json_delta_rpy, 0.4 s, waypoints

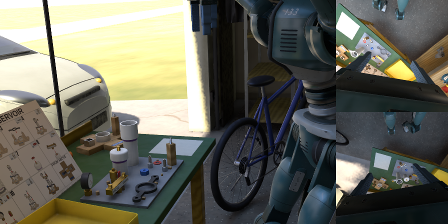R 301 -184 474, 0 0 -100, 0 100 0, 110. L 401 113 483, 0 0 -100, 0 100 0, 110. Base. Camera 676 1245 579, -15 -95 -26, -98 17 -6

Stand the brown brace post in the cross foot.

{"right": {"position": {"x": -0.3, "y": 1.0, "z": 1.5}, "rotation": {"roll": -0.1, "pitch": 0.0, "yaw": 0.0}}, "left": {"position": {"x": -0.2, "y": 1.2, "z": -0.9}, "rotation": {"roll": -0.1, "pitch": 0.0, "yaw": 0.0}}, "base": {"forward": 70.9, "left": 16.6, "turn_left": 12.2}}
